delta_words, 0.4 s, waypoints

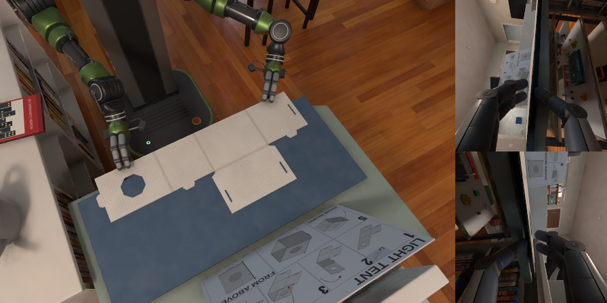R -286 813 326, 28 0 -96, 0 -100 0, 12, tips 0 -15 145, 12 14 147, -12 14 147. L 136 813 555, -20 0 -98, -1 100 0, 10, tips 0 13 145, 12 -13 147, -12 -13 147. Base. Camera 826, 1 91 42, 100 -1 0

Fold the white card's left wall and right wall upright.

R right 1 down 1 near 4 tipaway 0 close 12t500508500i500491500m500491500 L left 2 down 1 near 4 tipaway 0 close 10t500494500i500507500m500507500 B500500500
